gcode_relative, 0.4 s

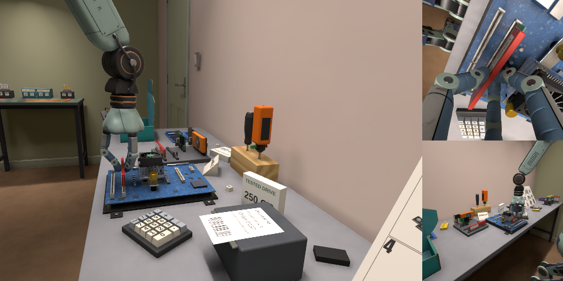R 295 121 72, -3 -1 -100, 100 0 -3, 1, tips 0 -11 146, 5 5 145, -5 5 146. Base. Camera 293 -525 303, 33 91 -25, 94 -33 4

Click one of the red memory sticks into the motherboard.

G91 G1 X-0.7 Y-0.5 Z-9.3 A0.0 B0.0 C0.0 S38.1
